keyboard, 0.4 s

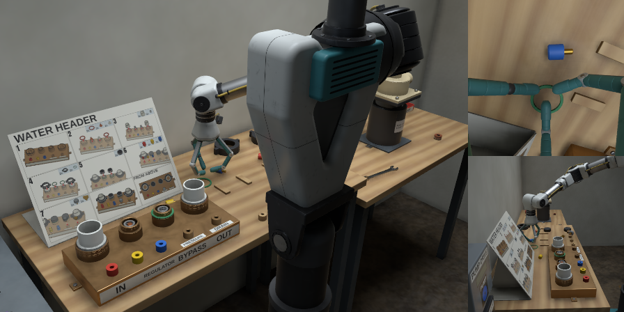R -77 779 1324, 0 100 0, 52 0 -85, 21, tips 0 -17 167, 15 8 167, -15 8 167. Base. Camera 787, 1 47 88, 100 -1 0

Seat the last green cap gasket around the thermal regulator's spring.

> d1 f24
